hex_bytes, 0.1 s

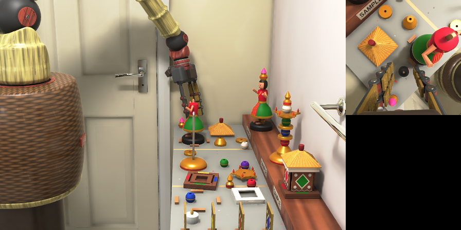R 72 501 1763, 21 96 -19, -67 0 -74, 44. Camera 591, 0 28 96, 100 1 0

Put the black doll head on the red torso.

7E48018637F37FF81CAB5
